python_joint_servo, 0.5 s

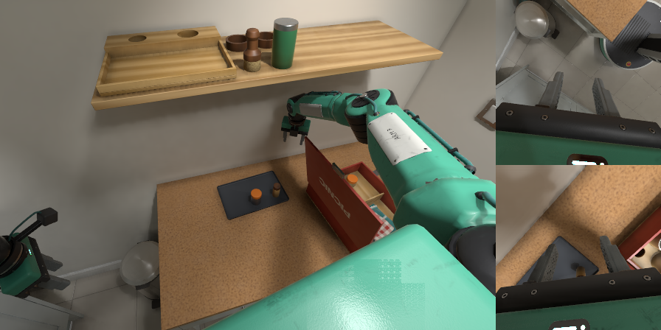R joints 77 35 -121 35 110 -53 41, 750 -531 218, 11 -12 -99, -66 -75 1, 62. L joints 54 67 -68 126 74 -82 -13, 446 288 368, 4 -11 -99, -94 -35 1, 44. Torso joints 927. Base. Head -24 48. Camera 129 -32 916, 61 -27 -75, -41 -91 0
right.servo_j([1.347, 0.605, -2.111, 0.603, 1.912, -0.929, 0.717])
right.gripper.move(0.062)
left.servo_j([0.940, 1.168, -1.183, 2.207, 1.291, -1.432, -0.223])
left.gripper.move(0.044)
torso.move(0.927)
base.move(0.000, 0.000, 0.000)
head.move(-0.418, 0.839)

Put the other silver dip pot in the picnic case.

right.servo_j([1.437, 0.549, -2.177, 0.907, 1.688, -0.909, 1.329])
right.gripper.move(0.066)
head.move(-0.417, 0.841)
